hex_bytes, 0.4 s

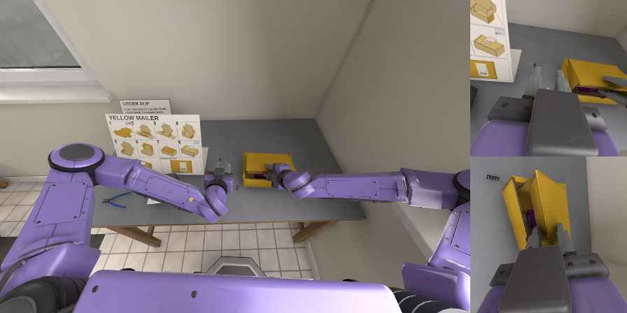R 144 581 380, -31 65 69, 3 -72 69, 33. L -47 518 356, 8 39 91, 100 1 -10, 30. Base. Camera 695, 0 79 62, 100 0 0

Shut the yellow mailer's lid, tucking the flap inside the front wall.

8177A47F19DD7EE8C6670800800800800800800AE2800800800
